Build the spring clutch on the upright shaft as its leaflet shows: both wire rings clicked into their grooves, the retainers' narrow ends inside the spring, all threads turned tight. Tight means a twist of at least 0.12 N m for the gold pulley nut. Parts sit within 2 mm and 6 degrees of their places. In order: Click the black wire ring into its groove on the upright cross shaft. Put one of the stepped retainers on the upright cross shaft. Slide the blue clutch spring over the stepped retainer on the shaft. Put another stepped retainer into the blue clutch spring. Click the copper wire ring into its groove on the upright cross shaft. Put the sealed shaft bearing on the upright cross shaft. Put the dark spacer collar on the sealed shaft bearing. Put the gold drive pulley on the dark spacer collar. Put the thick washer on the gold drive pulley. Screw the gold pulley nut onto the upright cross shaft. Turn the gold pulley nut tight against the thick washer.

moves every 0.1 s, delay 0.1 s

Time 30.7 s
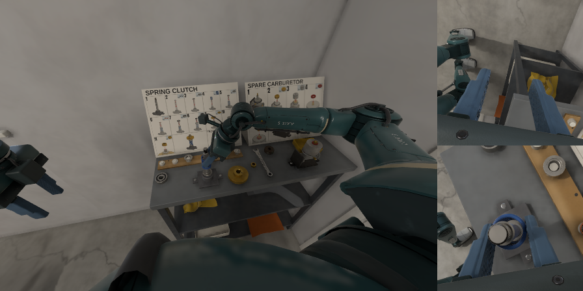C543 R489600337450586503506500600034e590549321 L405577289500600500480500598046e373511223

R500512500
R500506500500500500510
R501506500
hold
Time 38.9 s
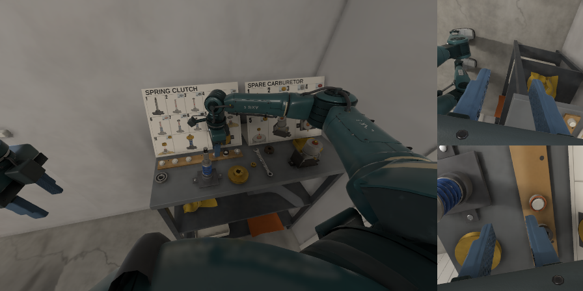C543 R499607360500600499480501598035e566544331 L405577289500600500480500598046e373511223

R497520515501500500500
R498513506
hold
R500500500
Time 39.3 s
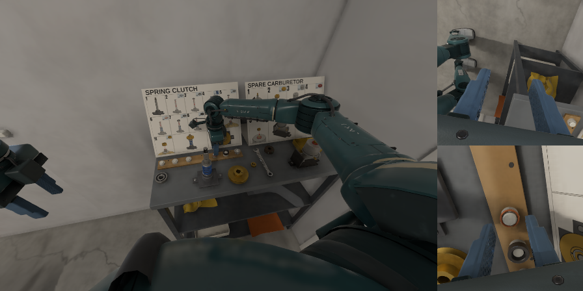C543 R497614366500600500480500598035e563546332 L405577289500600500480500598046e373511223

hold
R500501500
R500506499
R500511499
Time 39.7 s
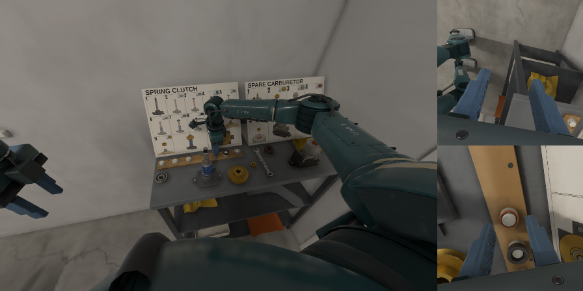C543 R498615366500600500480500598035e563547332 L405577289500600500480500598046e373511223

R500513499
R500511500
R500506500
hold
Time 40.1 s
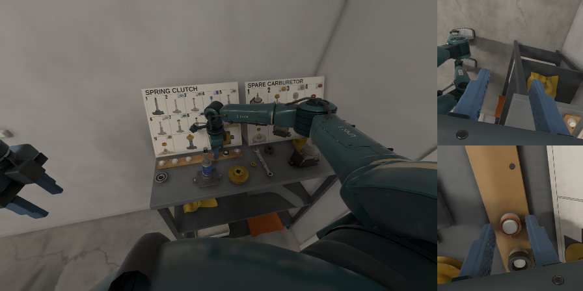C543 R498619366500600500480500598035e563549331 L405577289500600500480500598046e373511223

hold
R500500500500500500477
hold
hold
hold
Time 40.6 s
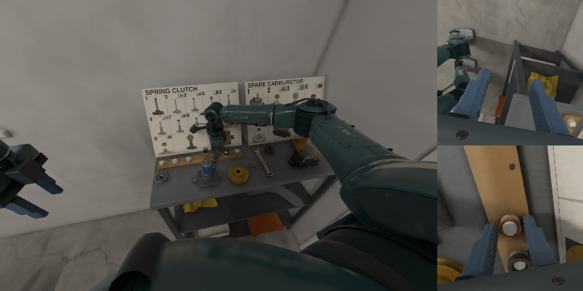C543 R498619366500600500480500598024e563549331 L405577289500600500480500598046e373511223

hold
hold
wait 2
R500488500
R500475499
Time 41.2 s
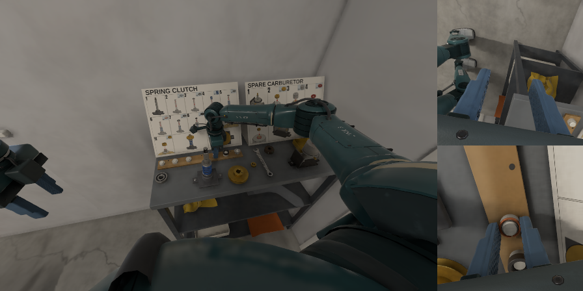C543 R498617366500600500480500598024e563548331 L405577289500600500480500598046e373511223

R499461495
R498453490
R497450486
R496451481e504476501
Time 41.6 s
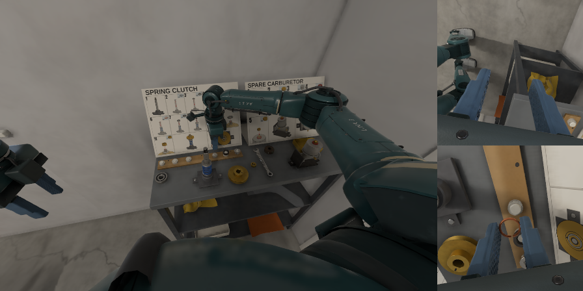C543 R497598362499600500480500598024e566540332 L405577289500600500480500598046e373511223

R495454476e502476500 Le500499499
R493458471
R491468464
R490479458
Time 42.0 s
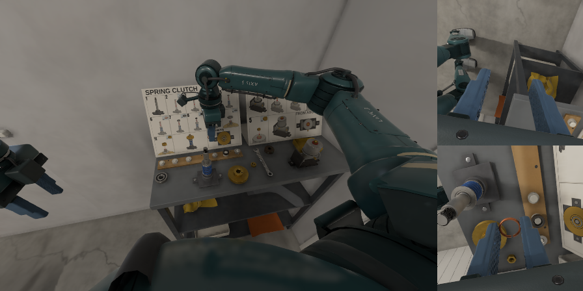C543 R493580350500600501480499598024e567531332 L405577289500600500480500598046e373510223

R492491462
R494499472
R496503485
R498502495
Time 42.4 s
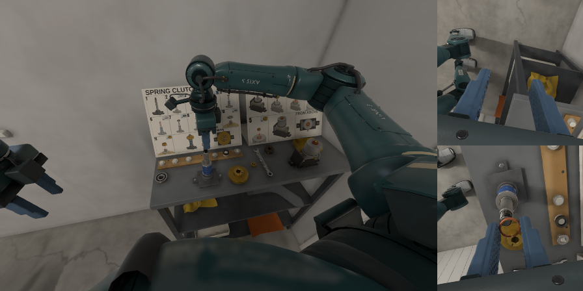C543 R491578337500600500480500598024e566530332 L405577289500600500480500598046e373510223

hold
hold
R500510500
R500519500
R500520501
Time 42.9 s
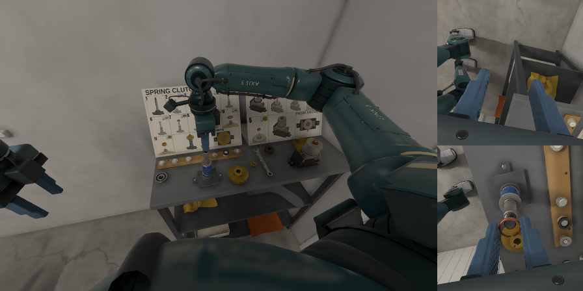C543 R491581337500600500480500598024e566532332 L405577289500600500480500598046e373510223

R500518501
R500522500
R500528500
R500525501
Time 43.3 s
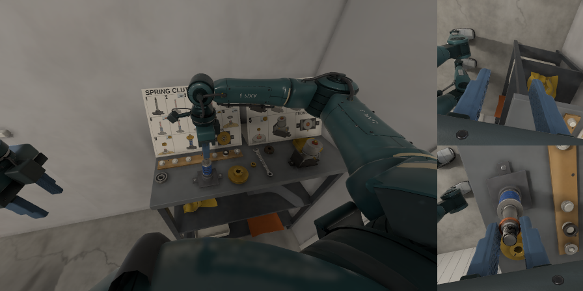C543 R491591337500600500480500598024e566537332 L405577289500600500480500598046e373510223

R500519500
R500512500
R500506500500500500510
R500502500500500500506
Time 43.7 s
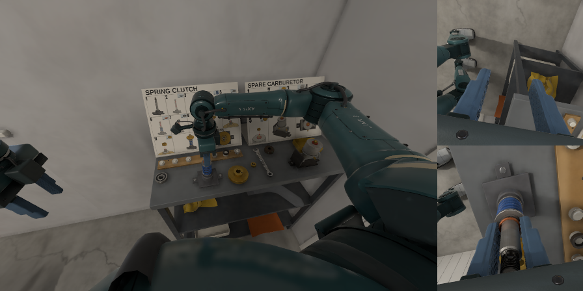C543 R491598337500600500480500598029e566539332 L405577289500600500480500598046e373510223

R500500500
hold
hold
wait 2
R499497500
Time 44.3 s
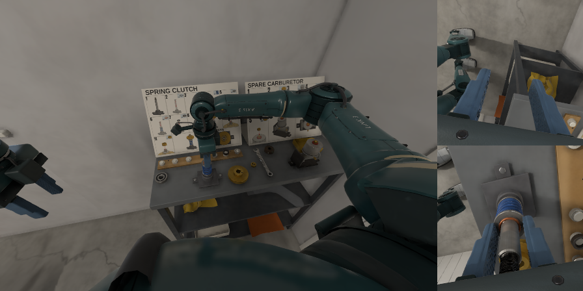C543 R491598337500600500480500598030e566539332 L405577289500600500480500598046e373510223

R499494500500500500490
hold
hold
hold
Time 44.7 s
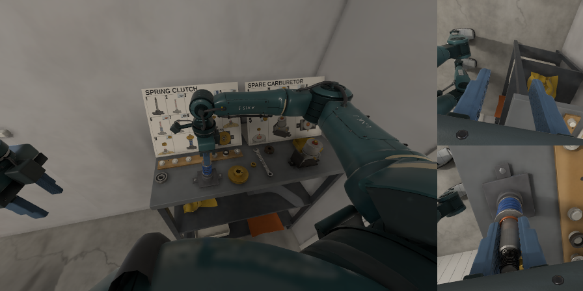C543 R490596337500600500480500598020e566539332 L405577289500600500480500598046e373510223

hold
R500503500
R500505500
R500506500
R500507500
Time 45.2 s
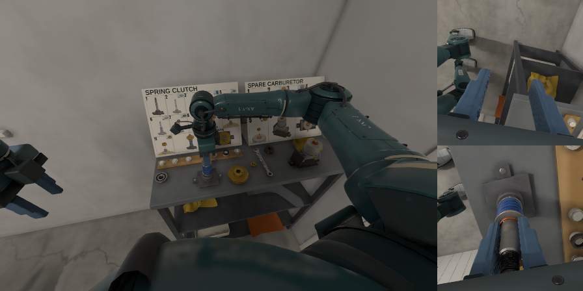C543 R490597337500600500480500598020e565539332 L405577289500600500480500598046e373510223

R500509500
R500511500
R500511500
hold
hold
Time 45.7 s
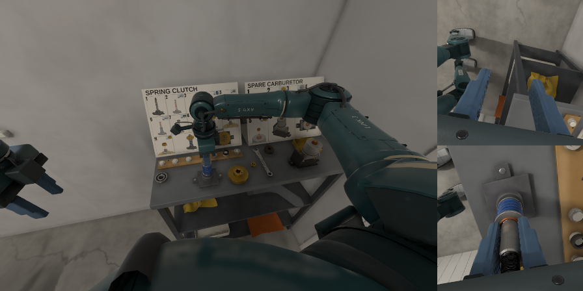C543 R490598337500600500480500598020e565539332 L405577290500600500480500598046e373510223

R501505500500500500512
R499499500500500500537
R491497498
R480497495500500500500e481496503
R468502495e468496504
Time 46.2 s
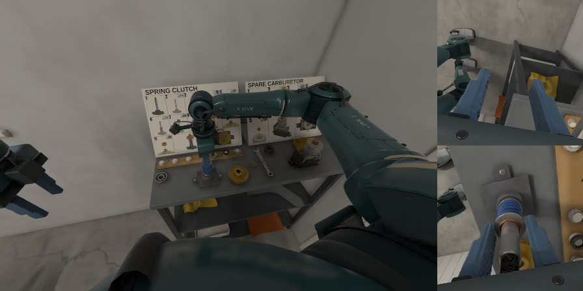C543 R488597336500600500480500598044e561538333 L405576289500600500480500598046e373510223

R459508497e459503502 Le500500500
R456514498e456510499
R456519499e456510496 Le499498500
R458524500
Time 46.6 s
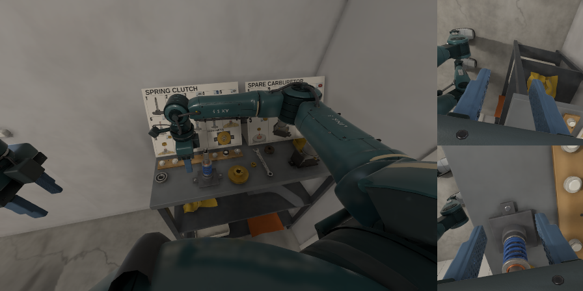C543 R468604335500600500480500598057e542542333 L405578290500600500480500598046e373511223

R458525502
R459524502
R462524501
R469519501
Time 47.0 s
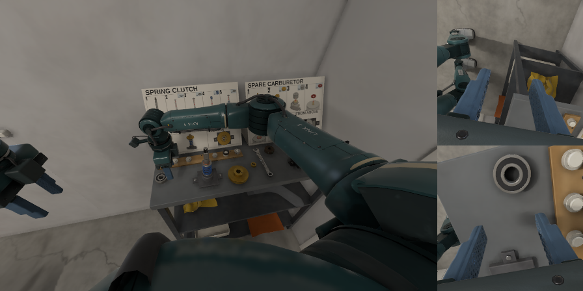C543 R452612336500600500480500598057e524547327 L405577289500600500480500598046e373511223

R478514501
R488507501
hold
R500500501
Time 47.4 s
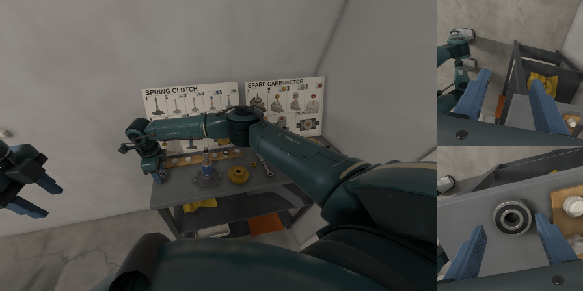C543 R444617336500600500480500598057e517549324 L405577289500600500480500598046e373511223

R500500501500500500500
hold
hold
R500507501
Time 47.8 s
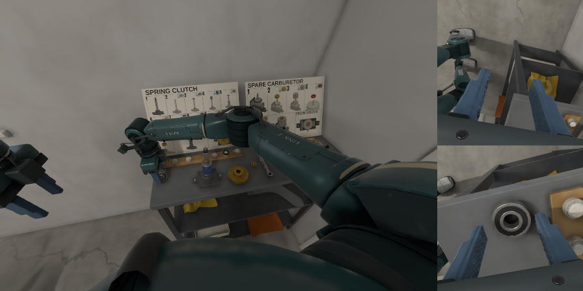C543 R444617336500600500480500598057e517549324 L405577289500600500480500598046e373511223

R500513501
R500514501
R500511500
R500506500
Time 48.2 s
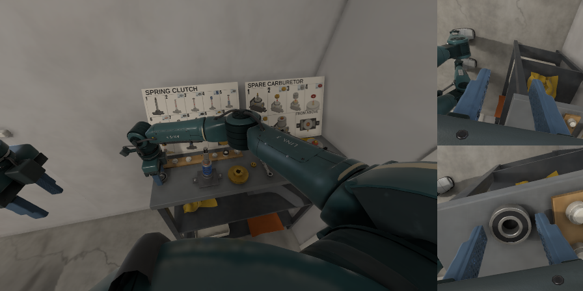C543 R444621337500600500480500598057e516552323 L405577289500600500480500598046e373511223

hold
hold
R500500500500500500475
hold
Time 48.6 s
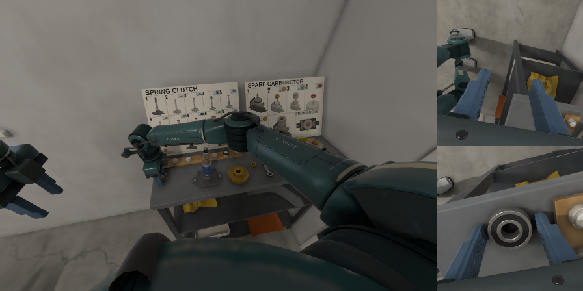C543 R444622337500600500480500598055e516552323 L405577289500600500480500598046e373511223

hold
hold
hold
hold
R500488500
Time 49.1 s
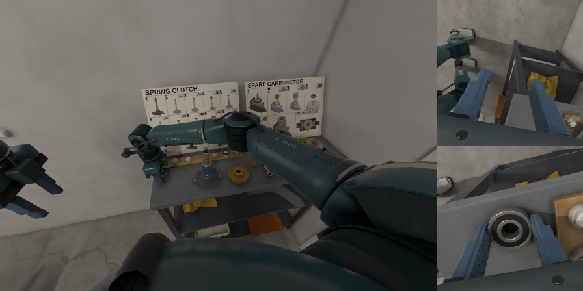C543 R444622337500600500480500598046e516552323 L405577289500600500480500598046e373511223

R502474500
R509461500
R517454500
R524452500
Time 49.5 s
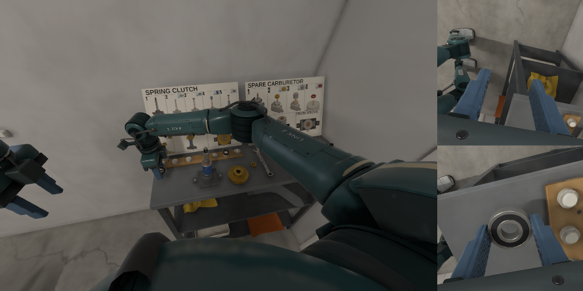C543 R447607337500600501480499598046e522544327 L405577289500600500480500598046e373511223

R530454501
R534457501
R537460500
R541464500
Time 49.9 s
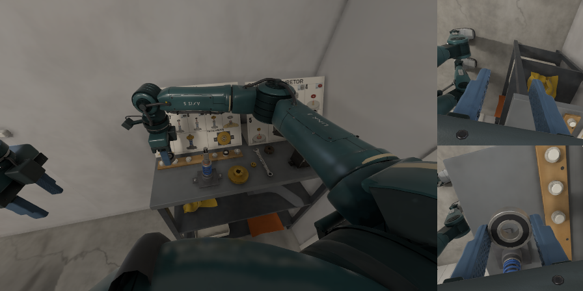C543 R464586337500600501480499598046e537535332 L405577289500600500480500598046e373511223

R544469501
R548477501
R550484501
R542493500
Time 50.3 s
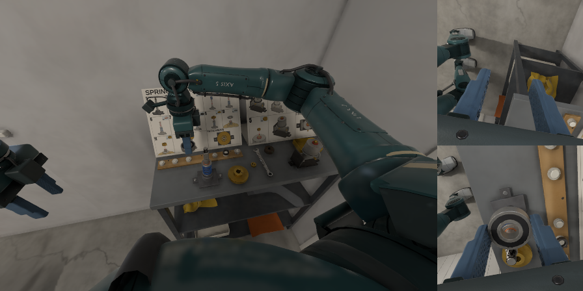C543 R484577337500600500480499598046e557530333 L405577289500600500480500598046e373511223

R531499501
R517502501
hold
hold
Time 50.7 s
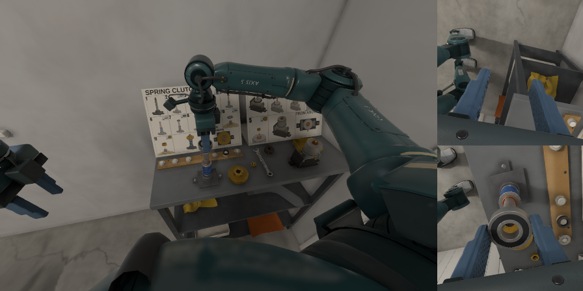C543 R491578337500600500480500598046e565531332 L405577289500600500480500598046e373511223

hold
R500509500
R500518500
R500519500
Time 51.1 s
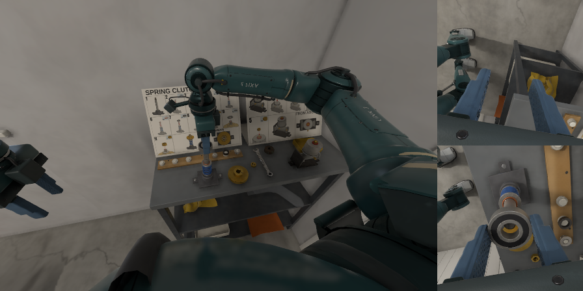C543 R491583337500600500480500598046e565533332 L405577289500600500480500598046e373511223

R500517500
R500522500
R500528500
R500525500
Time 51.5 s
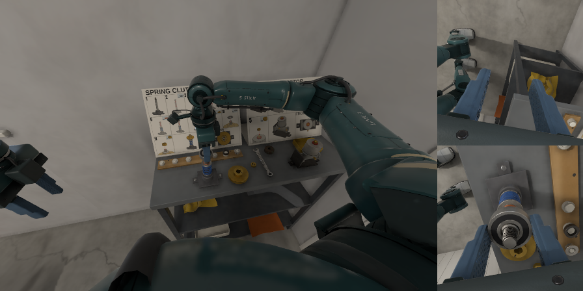C543 R491592337500600500480500598046e565538332 L405577289500600500480500598046e373511223

R500518500
R500511500
R500505500500500500510
R500502500
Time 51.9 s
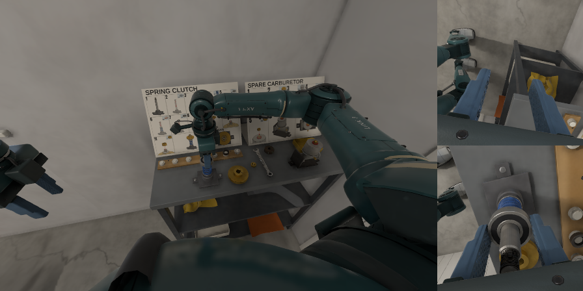C543 R491597337500600500480500598051e565540332 L405577289500600500480500598046e373511223

hold
hold
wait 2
R511499503
R522499507
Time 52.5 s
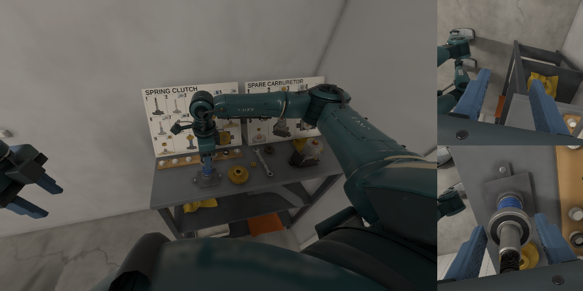C543 R491597337500600500480500598056e567540332 L405577289500600500480500598046e373511223

R527504518e526496494
R528511529500500500485e521501494
R524517537e515507495
R518522540e505507498
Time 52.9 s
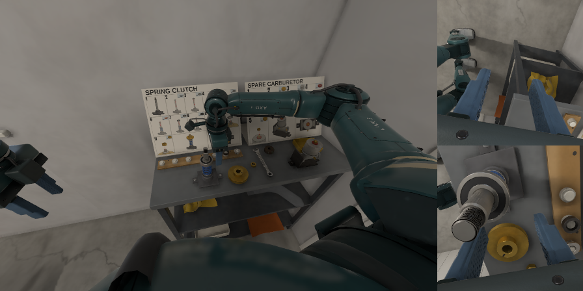C543 R503600346500600500480500598045e576541329 L405577289500600500480500598046e373511223

R514524542
R511524541
R509520533
R507514524
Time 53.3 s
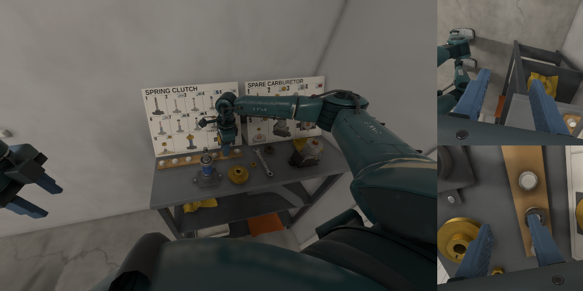C543 R509610364500600499480501598041e574544329 L405576289500600500480500598046e373511223

R503507512
R501502504
hold
hold
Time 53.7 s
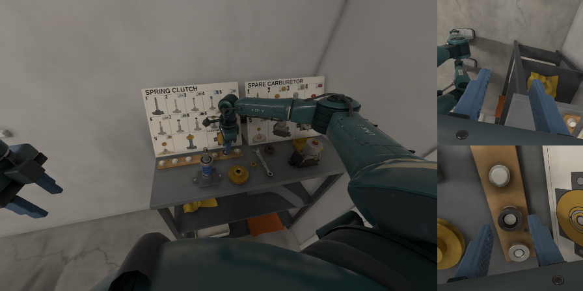C543 R511613369500600500480500598041e573545330 L405576289500600500480500598046e373511223

R499505500
R499510500
R499512499
R499510500
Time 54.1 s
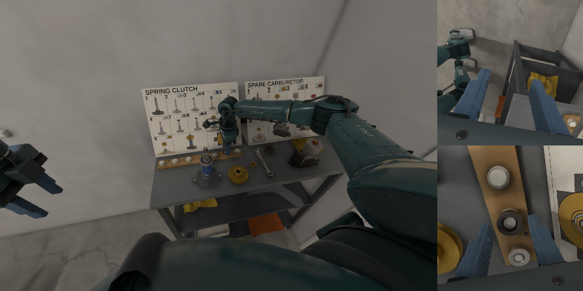C543 R510617369500600500480500598041e573547330 L405577289500600500480500598046e373511223

R500505500
hold
R500500500500500500475
hold
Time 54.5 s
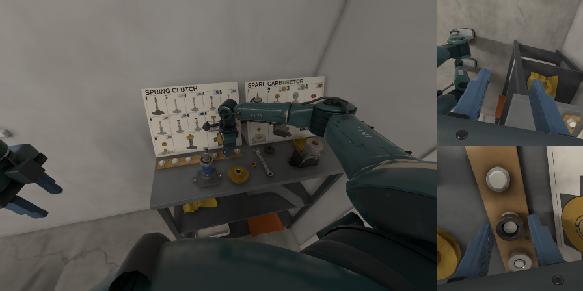C543 R510618369500600500480500598030e572547330 L405576289500600500480500598046e373511223

hold
hold
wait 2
R500490499
R499479498
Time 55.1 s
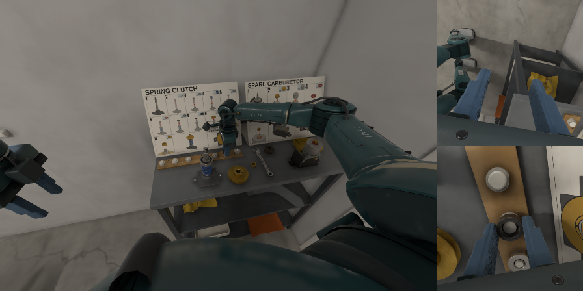C543 R510616368500600500480500598028e573547329 L405577289500600500480500598046e373511223

R497467496
R495460491
R492457486500500500500
R489457482
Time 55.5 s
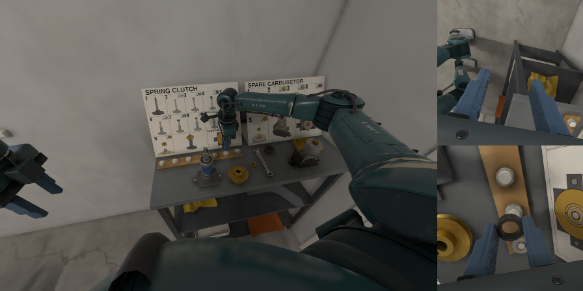C543 R508600365500600500480500598028e574540330 L405577289500600500480500598046e373511223

R487459479
R485462475
R484466471
R482471469
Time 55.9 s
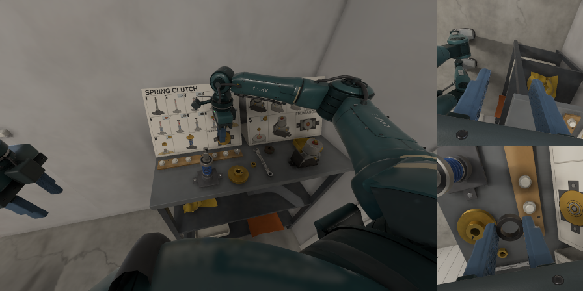C543 R501583354500600500480500598028e573533330 L405577289500600500480500598046e373511223

R479480465
R478488464e484490503
R482496470
R487501479
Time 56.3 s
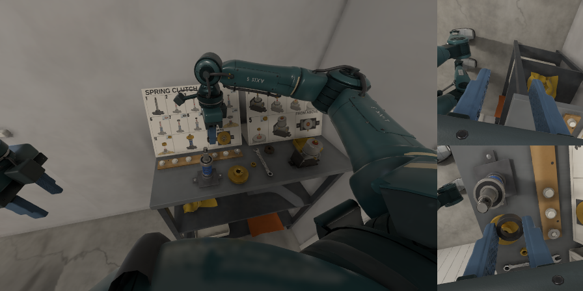C543 R493577341500600501480500598028e567530331 L405577289500600500480500598046e373511223

R493503488
hold
R500500500
hold
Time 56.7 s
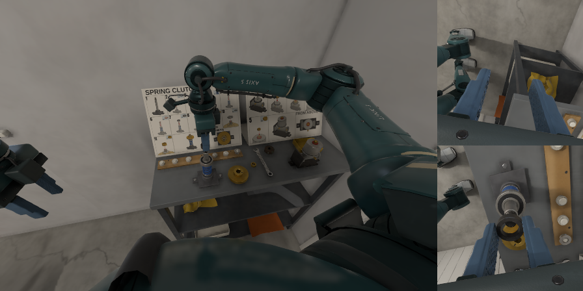C543 R491578337500600500480500598028e565530332 L405577289500600500480500598046e373511223

R500501501
R500508501
R500515500
R500517500
R500516500
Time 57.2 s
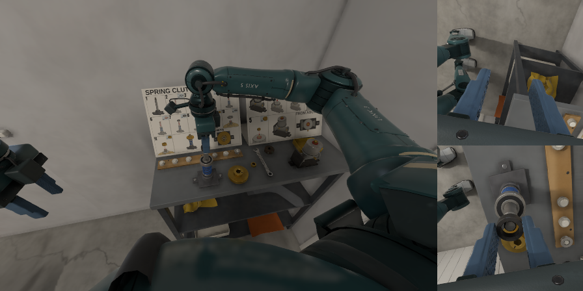C543 R491582337500600500480500598028e565532332 L405577289500600500480500598046e373511223

R500518500
R500520500
R500518500
R500514500
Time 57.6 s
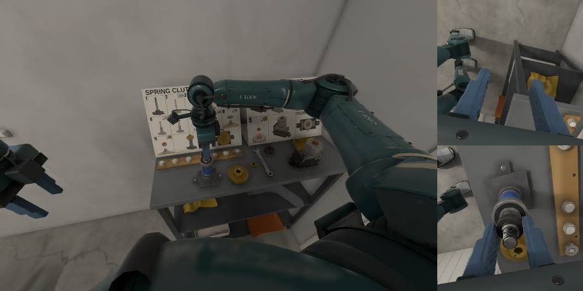C543 R491590337500600500480500598028e566536332 L405577289500600500480500598046e373511223

R500510500
R500505500500500500510
hold
R500501501
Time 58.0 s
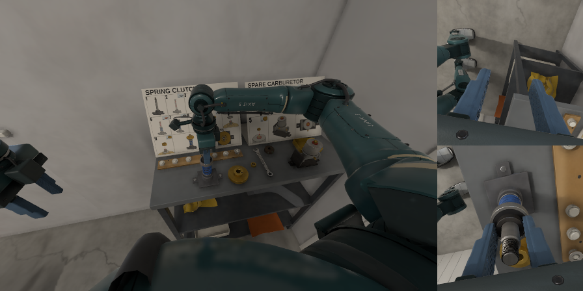C543 R491594337500600500480500598038e566538332 L405577289500600500480500598046e373511223

hold
R500500500
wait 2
R509499502500500500511
R520499504500498500500
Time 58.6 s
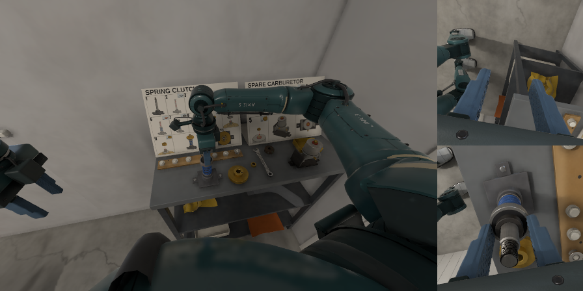C543 R492594337500600500480500598043e567538332 L405577289500600500480500598046e373511223

R530504505500490500500
R536512506500481500500
R537521505500474500500
R534526504501470500500
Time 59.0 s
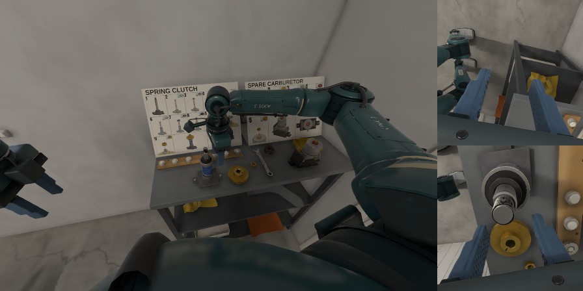C543 R505597339500600500461500592049e581540327 L405577289500600500480500598046e373511223

R532529503501469500500e527506487
R529529503500470500500
R524524502500475500500
R518518501500481499500
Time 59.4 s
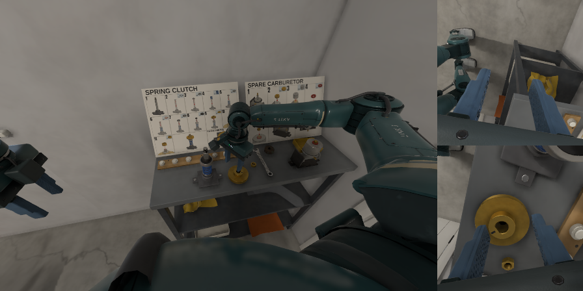C543 R518610340500600500424500565049e591543322 L405577289500600500480500598046e373511223

R509509501500490499500
R502503500500497500500
R500500500
hold
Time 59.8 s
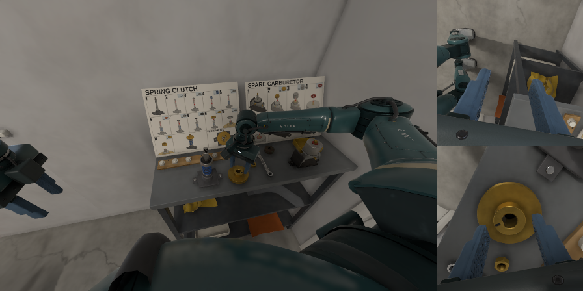C543 R522613340500600500416500555049e593543321 L405577289500600500480500598046e373511223

R500501500
R500506500
R500512500
R500513500
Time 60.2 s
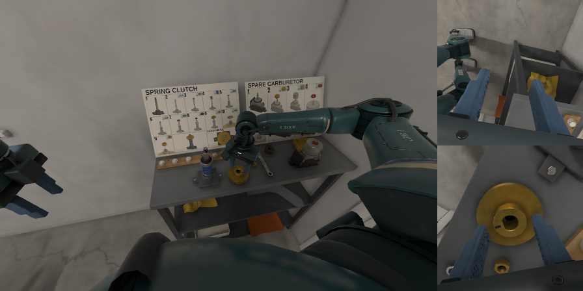C543 R522616340500600500416500555049e593544321 L405577289500600500480500598046e373511223

R499511500
R500506500
hold
R500500500
